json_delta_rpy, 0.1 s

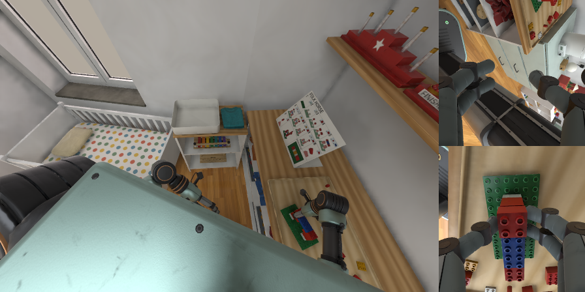R 369 -290 98, 0 0 -100, 70 -71 0, 25, tips 0 -21 145, 12 22 146, -12 21 146. L 192 94 272, -10 -72 -68, -3 -68 73, 39, tips 0 29 146, 12 -28 147, -12 -28 147. Base. Camera 115 27 868, 50 21 -84, 39 -92 0

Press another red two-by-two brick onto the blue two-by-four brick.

{"right": {"position": {"x": -0.7, "y": -0.3, "z": -1.9}, "rotation": {"roll": -0.3, "pitch": 0.1, "yaw": 0.0}, "grip": 0.08}}
